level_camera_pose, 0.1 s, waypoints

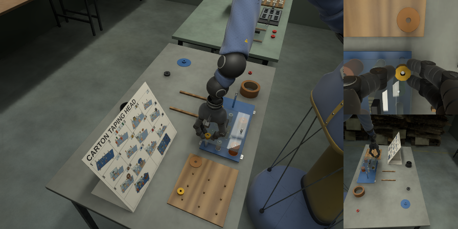R 161 800 642, 0 100 0, -89 0 46, 18, tips 0 -20 176, 15 19 178, -15 22 178. Base. Camera 903, 0 73 69, 100 0 0
R540700410500600500411500546018t500500500i500500500m500500500 B500500500

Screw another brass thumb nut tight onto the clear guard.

R540700410500600500450500587002t500514495i500491496m500488497
